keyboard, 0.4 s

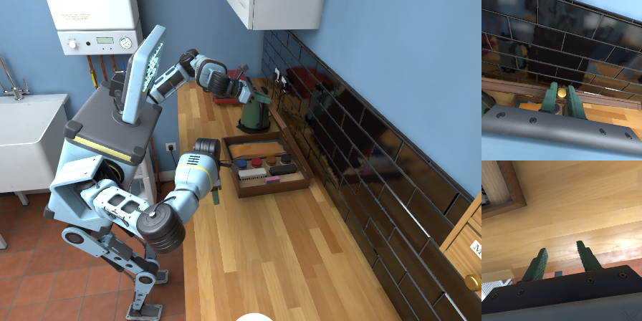R -68 771 780, 9 100 2, 20 0 -98, 57. L 122 543 1097, 92 36 15, 17 -1 -99, 20. Base. Camera 885, 2 62 79, 100 -3 0

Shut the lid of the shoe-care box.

L> a73 f58 s17 k1 j7 x5
